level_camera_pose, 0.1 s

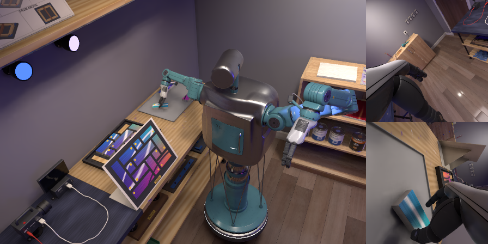R -279 1229 1764, -45 89 1, -3 0 -100, 39, tips 15 9 124, 15 84 126, 6 43 74. L 318 760 727, 0 100 0, 61 0 79, 96, tips 15 12 123, 21 -106 124, 4 -106 125. Base. Camera 1271, -6 63 78, 100 9 0
R430807691455589501497500400039t500500500i500500500m500500500 L580690432500600500561500579096t500500500i500500500m500500500 B500500500

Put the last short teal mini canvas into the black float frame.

R430810691455590501498500400039t500502500i500499500
